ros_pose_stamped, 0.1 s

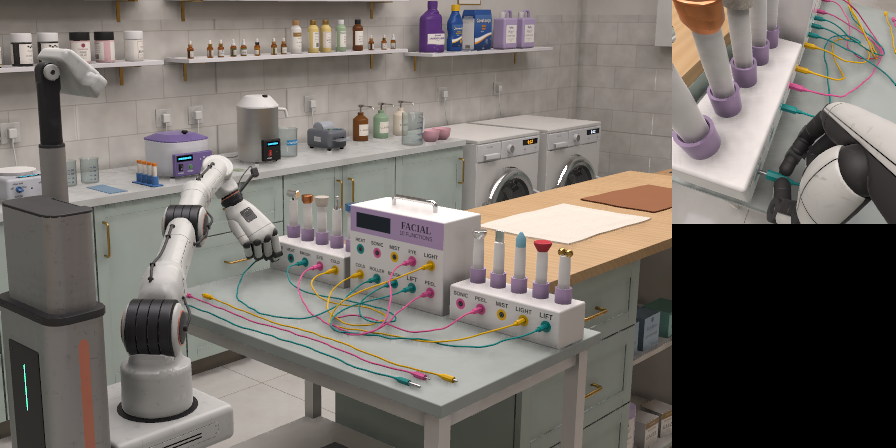R 727 401 42, 40 19 -90, -6 -97 -24, 0, tips 25 52 155, 26 78 157, 9 64 89, -15 61 80, -31 59 73. Base. Camera -1011 -1597 746, 69 69 -22, 70 -71 0
pose: {position: {x: 0.7267, y: 0.4007, z: 0.0421}, orientation: {x: -0.973, y: 0.055, z: -0.197, w: 0.110}}
gripper: {position: 0.0000}
thumb: {thumb_x: 0.0250, thumb_y: 0.0520, thumb_z: 0.1549}
index: {index_x: 0.0259, index_y: 0.0783, index_z: 0.1572}
middle: {middle_x: 0.0093, middle_y: 0.0635, middle_z: 0.0894}
ring: {ring_x: -0.0145, ring_y: 0.0609, ring_z: 0.0800}
little: {little_x: -0.0314, little_y: 0.0594, little_z: 0.0726}
base: {forward: 0.0000, left: 0.0000, turn_left: 0.000}

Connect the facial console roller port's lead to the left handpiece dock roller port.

pose: {position: {x: 0.7305, y: 0.3994, z: 0.0415}, orientation: {x: -0.972, y: 0.057, z: -0.198, w: 0.110}}
thumb: {thumb_x: 0.0283, thumb_y: 0.0702, thumb_z: 0.1454}
index: {index_x: 0.0299, index_y: 0.0605, index_z: 0.1466}
middle: {middle_x: 0.0093, middle_y: 0.0640, middle_z: 0.0896}
ring: {ring_x: -0.0147, ring_y: 0.0610, ring_z: 0.0793}
little: {little_x: -0.0312, little_y: 0.0594, little_z: 0.0730}
